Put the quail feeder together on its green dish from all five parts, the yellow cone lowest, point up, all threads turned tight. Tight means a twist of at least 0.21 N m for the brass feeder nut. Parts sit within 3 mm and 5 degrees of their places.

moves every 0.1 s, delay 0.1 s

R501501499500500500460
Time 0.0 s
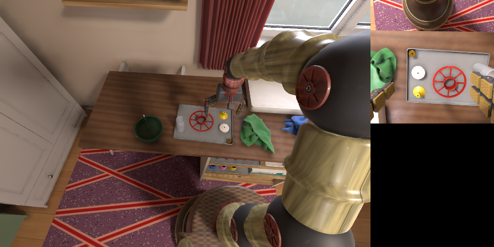C560 R542671364500600500400500502132e546538281

R504501507500500500460
R510502518500500500460
R516506532
R521511541
R522518543501500500460
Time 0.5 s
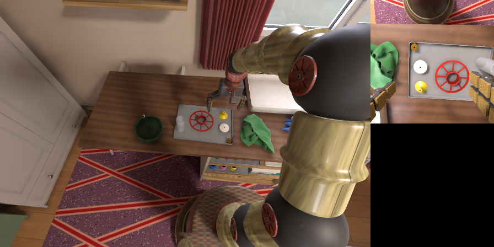C560 R546672373500600499400500502126e547540287

R521524541501500500460
R519532536501500500460
R517538532501500499460
R514543527502500499460
R512546524502500500460
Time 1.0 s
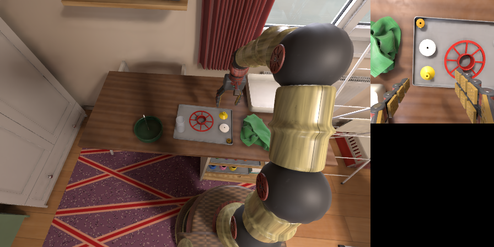C560 R555687391500600498400500502082e550551308

R510548519501500500463
R508549515
R505544509
R503534503
R501520499
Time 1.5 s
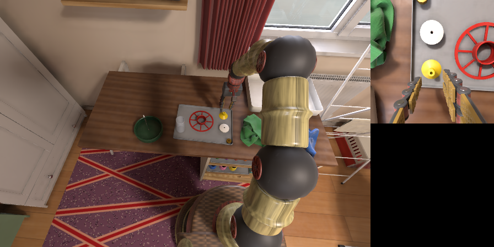C560 R559710399500600498400500502040e553567323

R500508499
R500502499
R500501499501500500500
hold
hold
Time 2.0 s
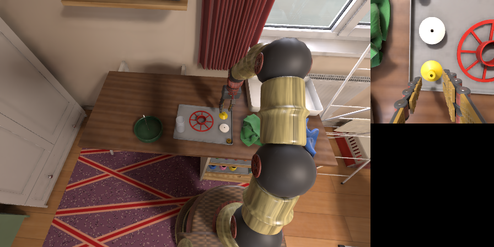C560 R559713400500600500400500502040e553569326

R501500499
hold
hold
R501500498
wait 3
R501511498
R501520497
R501523497
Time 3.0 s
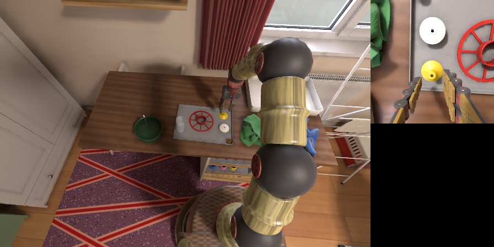C560 R560715399500600500400500502040e554571327

R501516499501500500471
R501510499
hold
R500500500500500500500
hold
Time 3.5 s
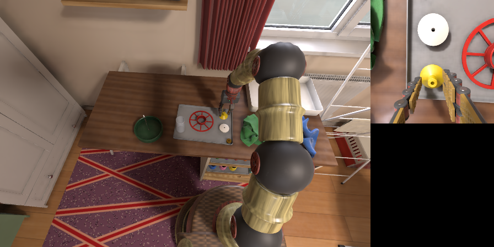C560 R560721399500600500400500502040e554574329

hold
R501501499
hold
hold
hold
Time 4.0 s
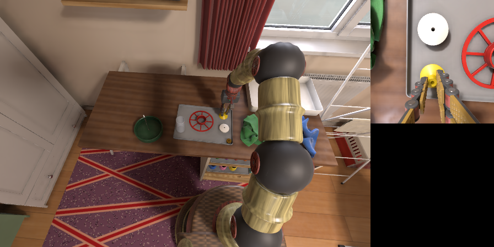C560 R560721399500600500400500502016e554574329

R498485498500500500494
R495470498
R486455497
R477453493
R466456492
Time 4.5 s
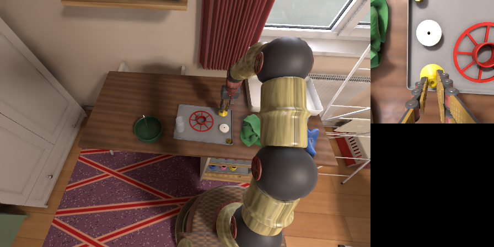C560 R556709398500600500400500502016e552567324

R458462492
R453468491
R452470491
R452471489
R451472489
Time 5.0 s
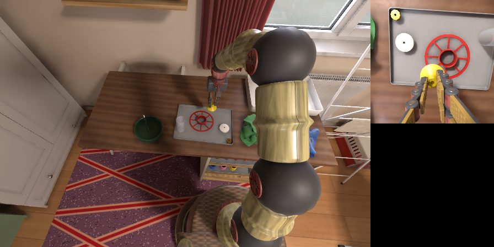C560 R535691394501600500400501502016e542556313

R450474489
R448478489
R447481489
R446484489
R445486489
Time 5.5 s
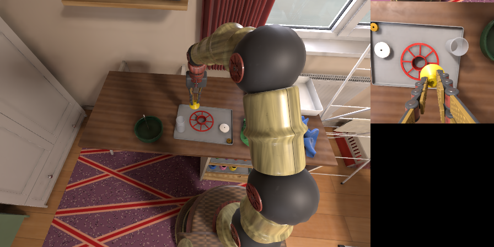C560 R506678389501600500400501502015e530550304

R445488489
R445490488
R445492488
R444495488
R444496489
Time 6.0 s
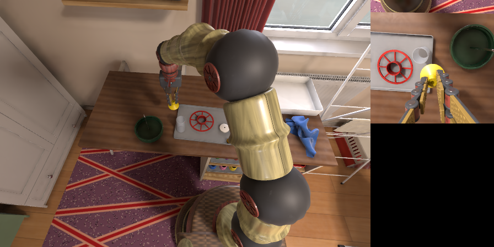C560 R481673384501600500400501502015e521550302

R444498489
R447498489
R457500490
R469500493
R484500496
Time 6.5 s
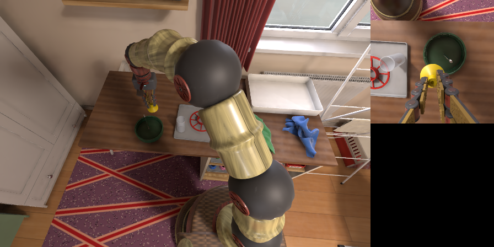C560 R456672379501600500400501502015e510554302

hold
hold
R502500499500500501500
hold
hold
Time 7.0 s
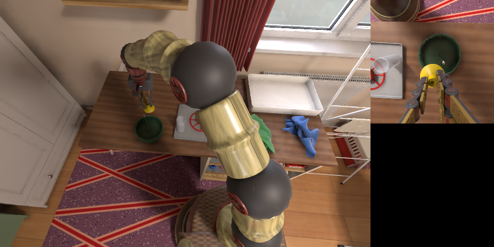C560 R453672379500600500400500502015e508555302

R493502493
R485504487
R481507484
R484508486
R492509492
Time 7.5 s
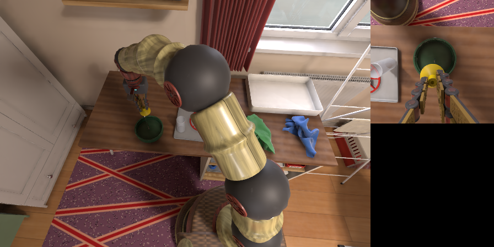C560 R447674374500600500400500502015e505556301

R498510496
R501510499
R501511499
R501513499
R501520498
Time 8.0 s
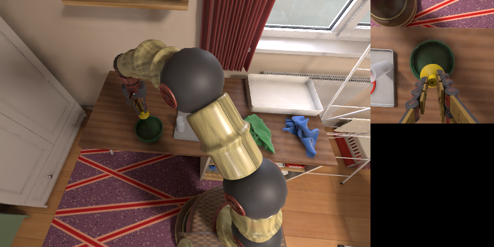C560 R445680373500600500400500502015e503558302

R501530498
R501541499
R501546499
R501547499
R501546499
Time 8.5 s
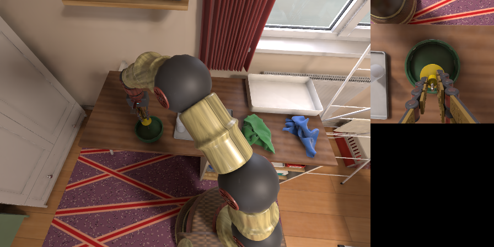C560 R445697373500600499400500502016e499565306

R501545499
R501540499
R501531499
R501521498
R501513498
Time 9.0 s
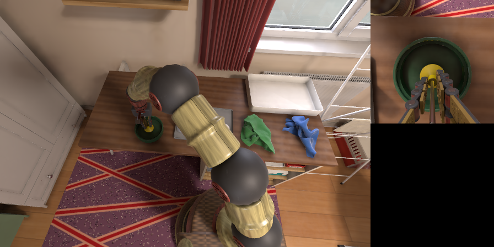C560 R445716373500600499400500502016e494575312

R501506499
hold
hold
R501499499500500500511
hold
hold
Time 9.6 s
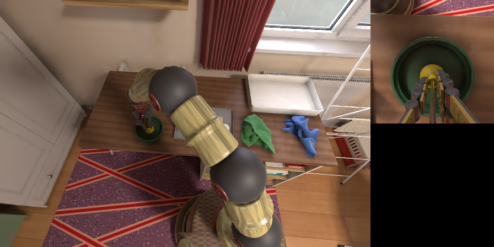C560 R445719373500600500400500502015e493577313

hold
hold
hold
R501498499500500500513
R501486499
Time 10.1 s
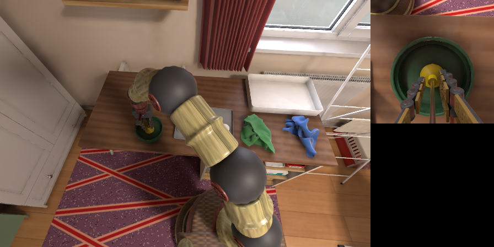C560 R445719373500600500400500502028e493577313

R501472499
R500457499
R501450498
R501445499
R501446500500500500500
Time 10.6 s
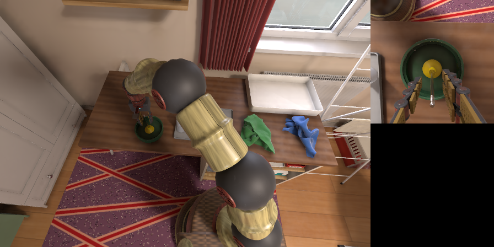C560 R445701373500600500400500502040e497569308

R501451500
R501459499
R501475499
hold
hold
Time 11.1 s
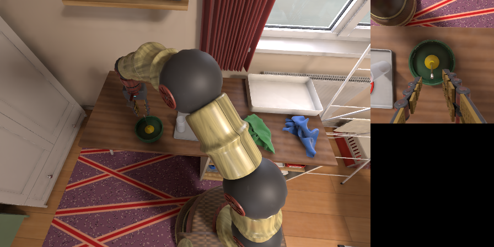C560 R445681373500600500400500502040e503559302

hold
hold
R516500501500500500540
R532500505500500500540
R548500508500500500540
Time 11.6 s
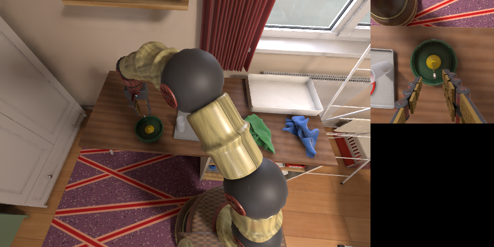C560 R451681374500600500400500502040e506557302

R554500510500500500540
R558501510500500500537
R557500511
R557500510
R557500510
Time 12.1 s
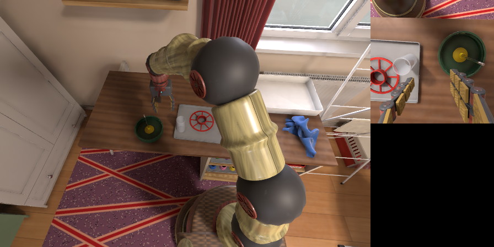C560 R475681379499600500400499502074e516553302

R558501510
R558502511
R558505510
R557508510
R554515510
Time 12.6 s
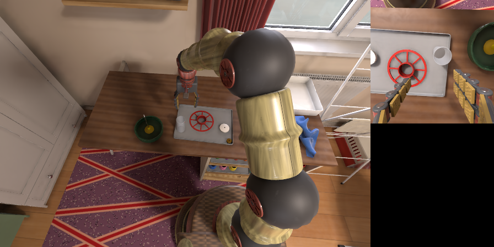C560 R506683386499600499400499502082e530551304

R551522509
R541535507
R530545505
R517554502
R508554500
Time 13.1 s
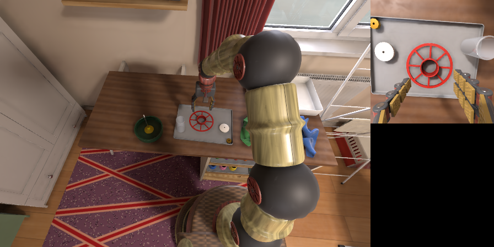C560 R523698389499600499400499502082e536557312

R503546499
R501533499
R500517499
R500507498
hold
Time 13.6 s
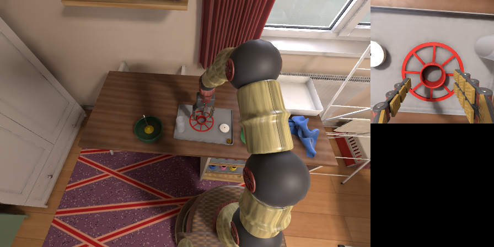C560 R525715389500600499400500502082e536567321

hold
R501511500
R501522500
R501526499
R500520500501500500471
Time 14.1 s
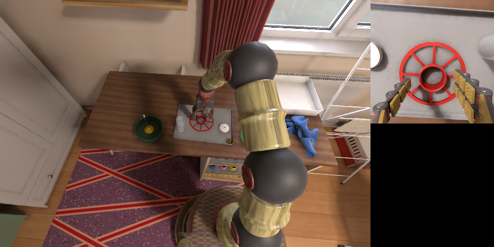C560 R525722389500600499400500502082e535571324

R500511499
hold
R501500499
hold
hold
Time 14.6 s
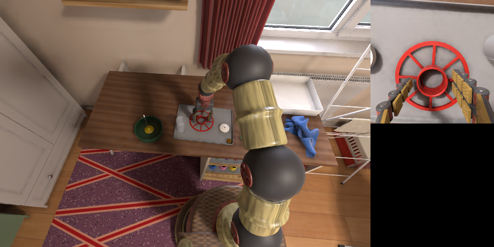C560 R525724389500600500400500502072e535573325

hold
hold
hold
hold
R501485499500500500494
R501469499
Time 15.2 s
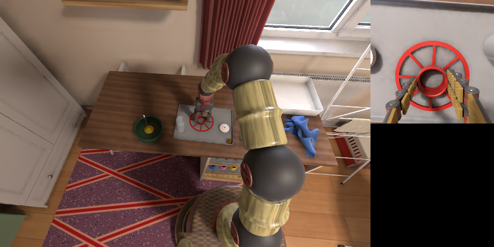C560 R525723389500600500400500502058e535572324

R501451500
R500445498
R497441499
R493443498
R484446497
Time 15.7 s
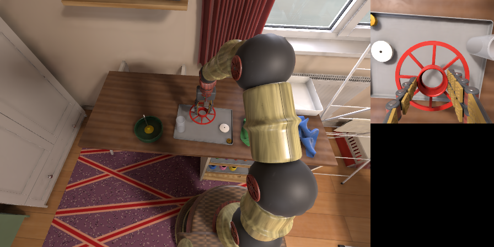C560 R524699389500600501400500502058e536560314

R474451494
R463460491
R454470489
R448480489
R445487488
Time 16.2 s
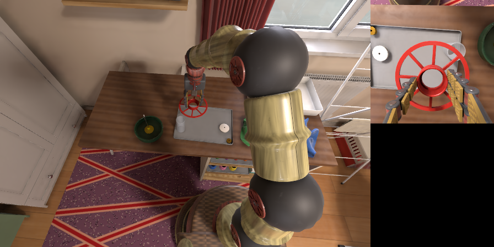C560 R507679386501600501400501502058e532550303

R445494487
R444496487
R444499487
R444499487
R444500487
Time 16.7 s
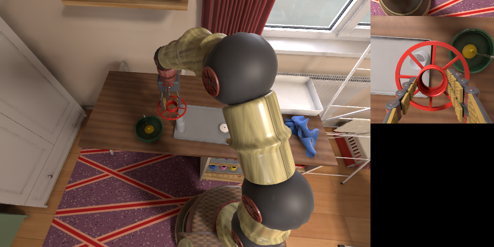C560 R479676380501600500400501502058e521551300

R444500487
R444500488
R446501488
R456500490
R469500492
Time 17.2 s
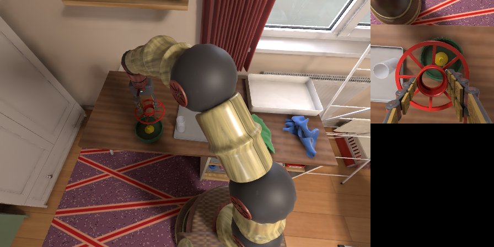C560 R449676374501600500400501502058e506556300

R485500496
hold
hold
R502500499
hold
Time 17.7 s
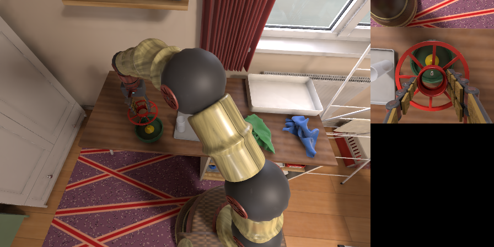C560 R445676373500600500400500502058e504557300

R501508498
R502522499
R503539499
R502550500
R501556499
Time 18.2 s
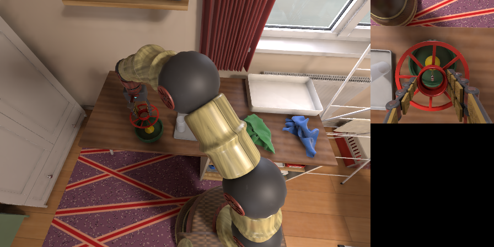C560 R445689373501600500400501502058e501562304

R501557499
R501553498
R501544498
R501532498
R501520499
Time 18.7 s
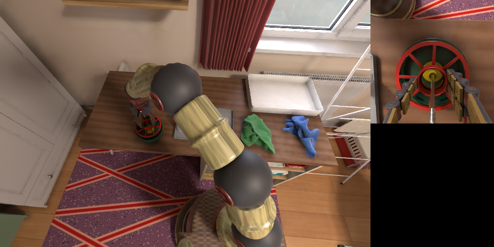C560 R445712373501600500400501502058e496573310

R501513499
R501510499
R501507499
R501504500
hold
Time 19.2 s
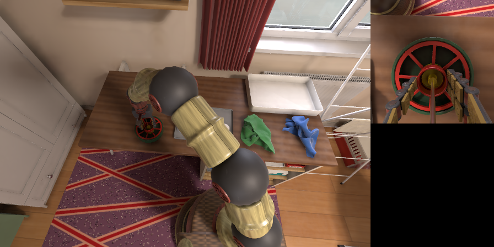C560 R445718373500600500400500502058e494577312

R501500499
hold
R501500499500500500511
R501500499
hold
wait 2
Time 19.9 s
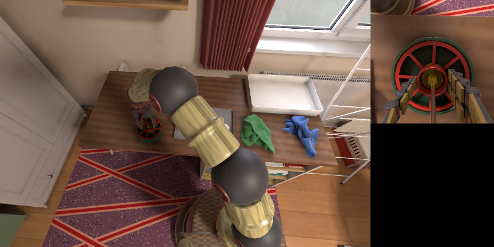C560 R445718373500600500400500502067e494577313

hold
R501498499500500500513
R501487499
R501472499
R500457499
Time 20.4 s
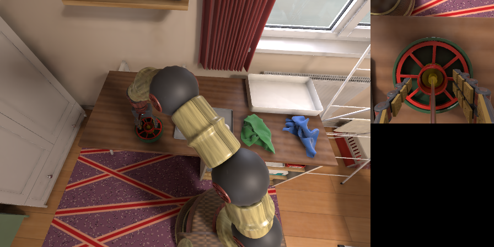C560 R446713373500600500400500502082e495574311

R501450499
R501447499
R501447499
R501452499
R501459499
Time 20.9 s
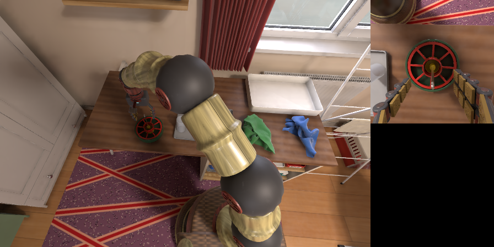C560 R445687373500600500400500502082e501561303

R501476499
R501491499
hold
hold
hold
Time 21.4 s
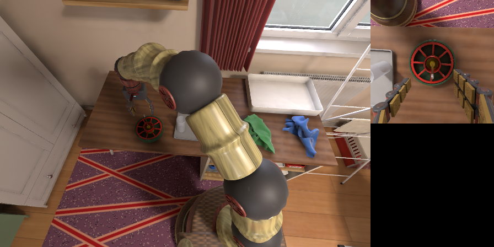C560 R445681373500600500400500502082e503559302

R514500499500500500491
R528500500
R542501501
R549503501
R552505500
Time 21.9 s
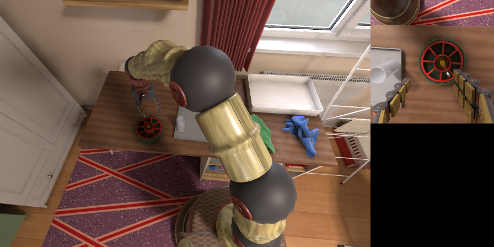C560 R457681374500600500400500502081e508556301

R552505500
R552508500
R551511501
R549516501
R544519501
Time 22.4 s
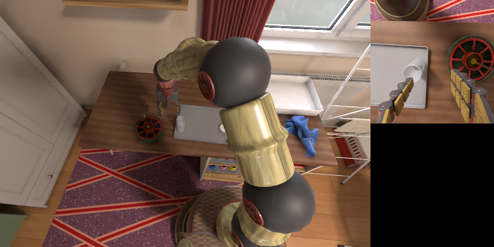C560 R482685375500600500400500502073e519552300

R532521500
R518519500
R507513498
hold
hold
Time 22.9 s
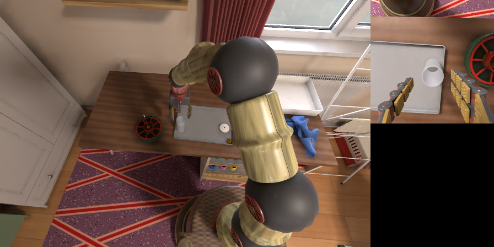C560 R493694375500600500400500502073e523554303

hold
hold
R501512500
R501523500
R501531499
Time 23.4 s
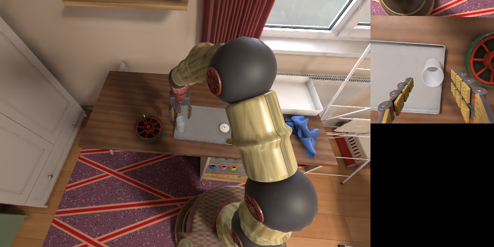C560 R493698375501600499400501502073e522556306

R501529500
R501525498
R501519499501500501472
R501511499
R501505499
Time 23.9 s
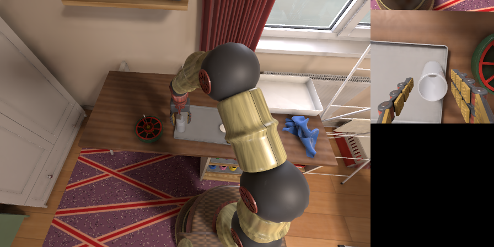C560 R493709375500600500400500502073e520562310

Re496499507
hold
R501501499
hold
hold
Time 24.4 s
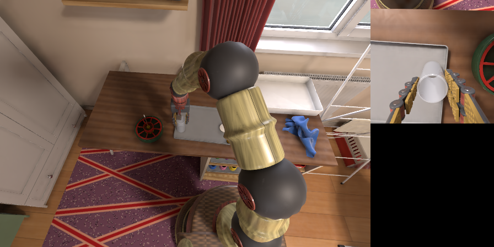C560 R493709375500600500400500502049e520561311

hold
R501501499500500500494
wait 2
R501486499
R501470499
R498453500
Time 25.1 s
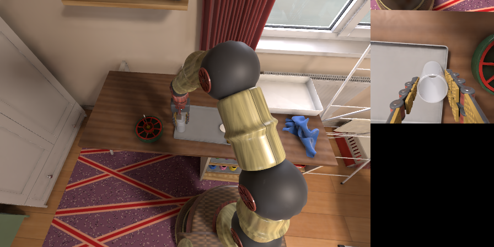C560 R493704375500600500400500502049e521558308

R495447498
R489445498
R484447498
R477450499
R471452499
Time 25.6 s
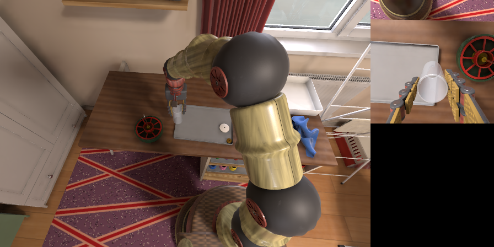C560 R488680375500600500400500502049e523549299

R463459498
R457467497
R451477497
R447484497
R446490497
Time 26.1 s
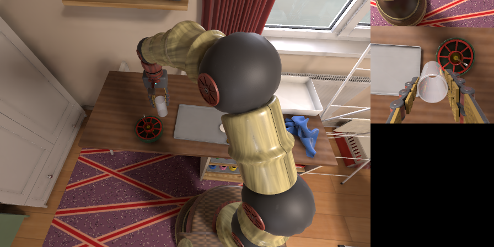C560 R467663374501600500400501502049e518546294

R448493496
R458496496
R470498497
R486500498
hold
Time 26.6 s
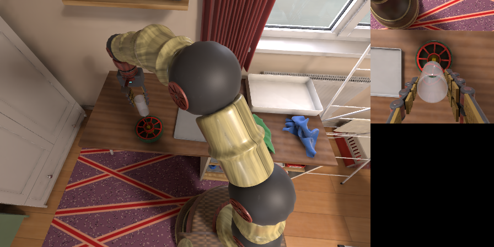C560 R446660373501600500400501502049e508551296

hold
hold
hold
R500515499
R501530499
